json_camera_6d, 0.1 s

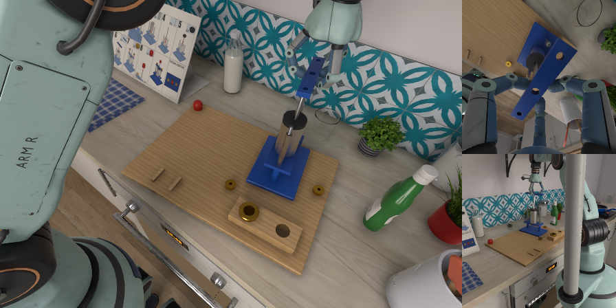R 170 -152 496, -5 64 77, 91 35 -23, 30, tips 0 -25 134, 18 13 131, -18 13 131. Base. Camera 590, 5 -64 -77
{"arm": {"position": [0.170, -0.152, 0.496], "rotation": [0.418, -0.681, 0.601, 0.907, 0.352, -0.231], "gripper": 0.030, "thumb": [0.000, -0.025, 0.134], "index": [0.018, 0.013, 0.131], "middle": [-0.018, 0.013, 0.131]}, "base": [0.000, 0.000, 0.000]}

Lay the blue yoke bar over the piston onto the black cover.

{"arm": {"position": [0.168, -0.150, 0.499], "rotation": [0.410, -0.690, 0.596, 0.909, 0.359, -0.211], "gripper": 0.015, "thumb": [0.000, -0.018, 0.130], "index": [0.016, 0.009, 0.130], "middle": [-0.016, 0.008, 0.129]}, "base": [0.000, 0.000, 0.000]}
